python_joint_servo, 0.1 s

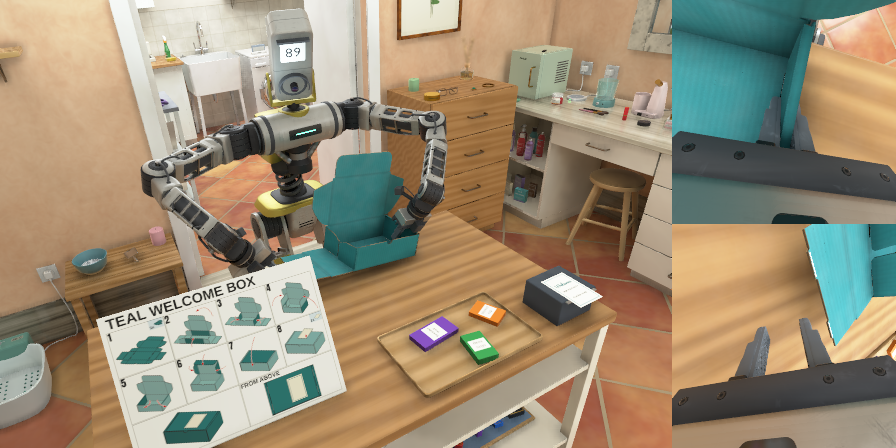R joints 93 66 -110 85 128 -67 13, 454 -305 78, -1 55 -84, 12 83 54, 36. L joints 88 32 -112 79 123 -81 39, 410 140 30, -48 -21 -85, -6 98 -20, 9. Torso joints 439. Base. Camera 1406 -639 800, -76 43 -49, 52 85 -6
right.servo_j([1.628, 1.149, -1.916, 1.480, 2.228, -1.169, 0.229])
right.gripper.move(0.036)
left.servo_j([1.539, 0.555, -1.949, 1.371, 2.146, -1.410, 0.677])
left.gripper.move(0.009)
torso.move(0.439)
base.move(0.000, 0.000, 0.000)

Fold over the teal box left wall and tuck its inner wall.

right.servo_j([1.499, 1.037, -1.885, 1.323, 2.289, -1.213, -0.041])
left.servo_j([1.506, 0.574, -1.930, 1.350, 2.174, -1.415, 0.620])
left.gripper.move(0.006)
